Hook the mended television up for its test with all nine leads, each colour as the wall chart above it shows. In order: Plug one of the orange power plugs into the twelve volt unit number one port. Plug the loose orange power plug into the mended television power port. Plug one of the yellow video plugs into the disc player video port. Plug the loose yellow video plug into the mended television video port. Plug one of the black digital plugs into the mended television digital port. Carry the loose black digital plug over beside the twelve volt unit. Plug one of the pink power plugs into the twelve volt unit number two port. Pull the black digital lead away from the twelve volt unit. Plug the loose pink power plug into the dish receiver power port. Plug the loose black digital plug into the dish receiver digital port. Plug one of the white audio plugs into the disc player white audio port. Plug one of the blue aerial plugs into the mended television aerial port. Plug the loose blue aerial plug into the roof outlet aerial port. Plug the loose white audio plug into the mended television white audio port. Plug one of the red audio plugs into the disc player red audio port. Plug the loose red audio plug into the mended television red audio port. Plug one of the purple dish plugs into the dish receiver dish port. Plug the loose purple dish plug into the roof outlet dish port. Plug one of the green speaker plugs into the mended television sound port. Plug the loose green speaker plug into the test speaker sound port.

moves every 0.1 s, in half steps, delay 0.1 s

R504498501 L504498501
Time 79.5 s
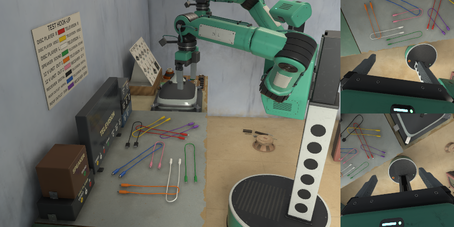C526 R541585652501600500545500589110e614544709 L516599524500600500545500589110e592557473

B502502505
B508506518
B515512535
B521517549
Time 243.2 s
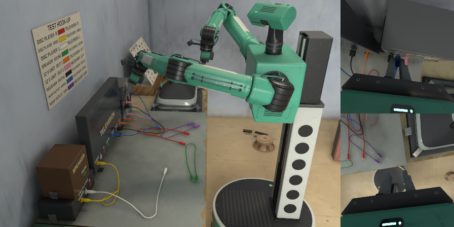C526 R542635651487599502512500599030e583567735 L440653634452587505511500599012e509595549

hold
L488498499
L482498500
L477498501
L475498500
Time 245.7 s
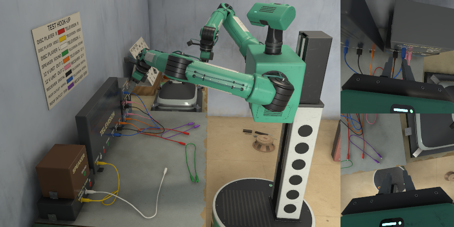C526 R542635651487599501512500599030e583567735 L446648627451587509519500598024e509589540

L546512406500538498500e506500374
L545516408500538500500
L543518408498538500500
L542522405498538500500
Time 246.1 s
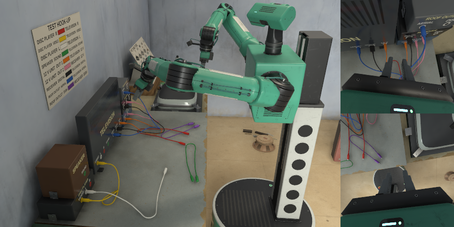C526 R542635651487599501512500599030e583568735 L456651607455587522545501589024e510588512

L540524405500538498503
L540526407500536498500e539528392
L537526408500536500500e546524398
L539524409500538500500
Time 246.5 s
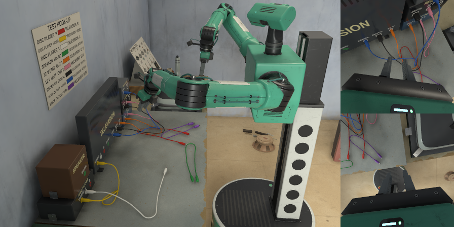C526 R542635651487599501512500599030e583568735 L465657587463587534569500573027e518594486

L539526409500538500500
L537528408500536500500
L537530408498536500500
L537530410498538500500e560532432
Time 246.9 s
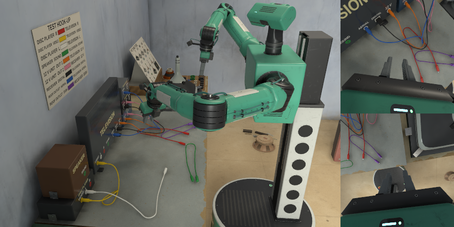C526 R542635651487599502512500599030e583568735 L473663566474587543586501551027e530602465

L536530412500538500500e560528441
L536530412500538500500e561530445
L537532410498538500500e557530454
L537534410498538500500e555522460
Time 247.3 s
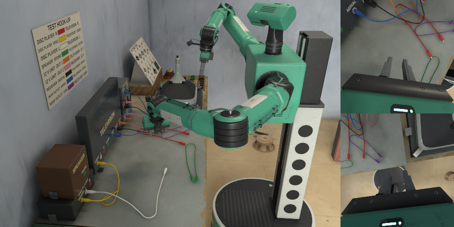C526 R542635651487599502512500599030e583567735 L481670547488587548597501524027e545609451

L536534412500536500500
L536536414500536500500
L535538418500536500500
L526532436500530500500
